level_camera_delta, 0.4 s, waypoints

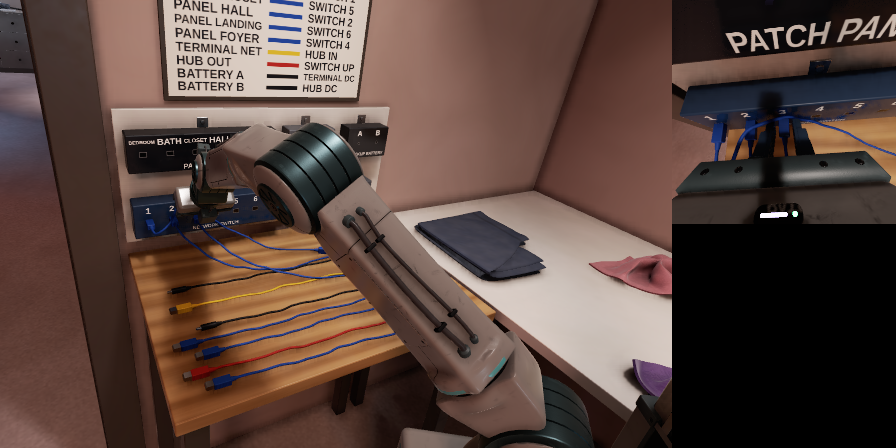R -261 446 857, -35 72 60, 87 1 50, 24. Base. Camera 555, 5 45 89, 99 -11 0

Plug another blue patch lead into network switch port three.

R506489491501501500501 B500500500
